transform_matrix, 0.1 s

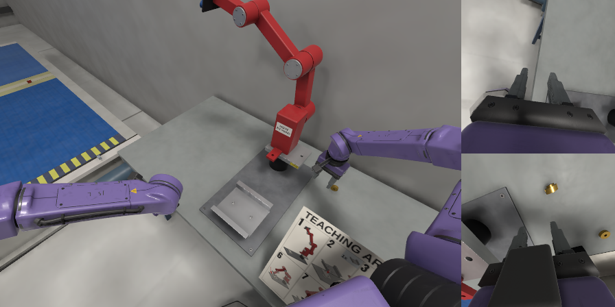R 447 -510 88, 1 -2 -100, -92 -38 0, 50. L 503 75 166, 49 13 -86, 50 -85 16, 42. Base. Head -18 48. Camera 125 -25 747, 64 -21 -74, -31 -95 0
right matrix: 0.383 -0.924 0.012 0.447 -0.923 -0.383 -0.023 -0.510 0.026 -0.002 -1.000 0.088; gripper: 0.050
left matrix: 0.709 0.503 0.495 0.503 0.509 -0.850 0.135 0.075 0.488 0.156 -0.859 0.166; gripper: 0.042
base: 0.000 0.000 0.000
head: -0.315 0.837

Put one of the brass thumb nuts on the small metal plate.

right matrix: 0.415 -0.905 0.098 0.444 -0.895 -0.425 -0.135 -0.523 0.164 -0.032 -0.986 0.083; gripper: 0.054
left matrix: 0.709 0.503 0.495 0.503 0.509 -0.850 0.135 0.075 0.488 0.156 -0.858 0.166
head: -0.312 0.837
